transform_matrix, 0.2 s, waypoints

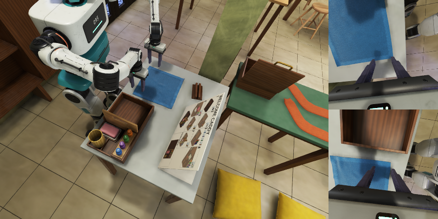R 360 -51 61, 4 -1 -100, -98 17 -4, 60. L 401 187 61, 4 -1 -100, -98 17 -4, 60. Base. Camera 599 -685 935, -4 52 -86, 96 24 10
right matrix: -0.169 -0.985 0.040 0.360 -0.986 0.168 -0.009 -0.051 0.002 -0.041 -0.999 0.061; gripper: 0.060
left matrix: -0.171 -0.984 0.041 0.401 -0.985 0.171 -0.008 0.187 0.000 -0.042 -0.999 0.061; gripper: 0.060
base: 0.000 0.000 0.000

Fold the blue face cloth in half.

right matrix: -0.170 -0.985 0.033 0.328 -0.985 0.170 -0.008 -0.046 0.002 -0.034 -0.999 0.053
left matrix: -0.172 -0.985 0.034 0.369 -0.985 0.172 -0.006 0.192 0.000 -0.034 -0.999 0.054
